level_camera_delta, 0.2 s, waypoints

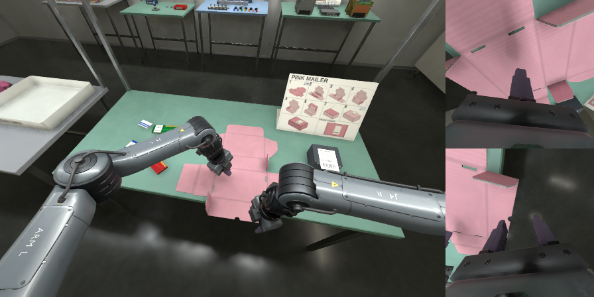R 116 606 160, -13 99 3, 27 6 -96, 54. L 21 642 369, 33 95 3, 61 -23 76, 0. Base. Head 8 52. Camera 711, 0 79 62, 100 0 0

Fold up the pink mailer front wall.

R464512482492537507508 L551504522486463484501 B500500500
